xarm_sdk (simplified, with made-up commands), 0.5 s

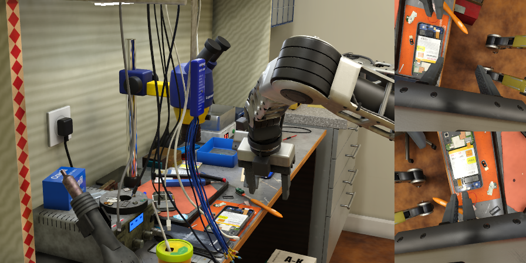R 480 -48 73, -1 38 -93, 100 0 -1, 10. L 409 54 105, -1 -37 -93, -100 1 0, 64. Camera 119 1156 552, 37 -89 -27, -92 -39 2
right.set_servo_cartesian([480.2, -47.7, 73.0, -179.7, -22.0, 90.0])
right.set_gripper_position(77)
left.set_servo_cartesian([409.1, 54.2, 104.9, 179.8, -21.9, -90.4])
left.set_gripper_position(495)

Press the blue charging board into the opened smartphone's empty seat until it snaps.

right.set_servo_cartesian([432.2, -67.5, 113.3, -179.4, -22.0, 90.0])
left.set_servo_cartesian([409.2, 54.1, 105.1, 179.9, -21.8, -90.4])
